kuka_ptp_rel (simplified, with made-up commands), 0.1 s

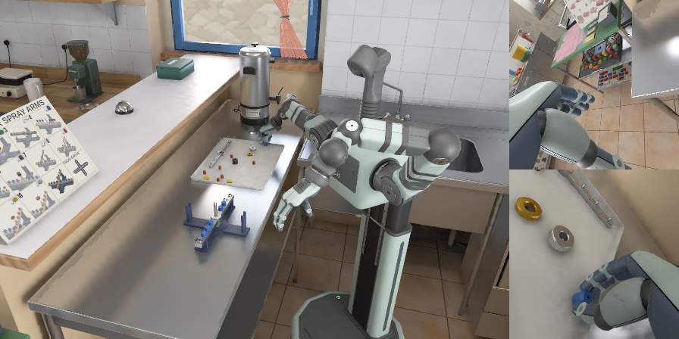R joints 162 86 -133 42 -71 13 3, 43 -783 28, 0 1 -100, 69 -72 -1, 13, tips 13 26 104, 20 51 106, 6 51 106, -8 34 51. L joints 166 39 38 102 59 -24 -34, 494 266 355, 0 0 -100, -100 0 0, 81, tips 13 10 103, 18 -89 104, 3 -89 105, -11 -90 102. Torso joints 730. Base. Camera 975 1039 1005, -38 -79 -49, -90 43 0

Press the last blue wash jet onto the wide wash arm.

R: PTP_REL {A1 -2.01, A2 -4.08, A3 7.45, A4 4.62, A5 2.31, A6 -4.58, A7 -3.04}
R: GRIP(0.0)
L: PTP_REL {A1 -0.06, A2 -0.04, A3 0.00, A4 -0.05, A5 -0.03, A6 0.00, A7 0.00}
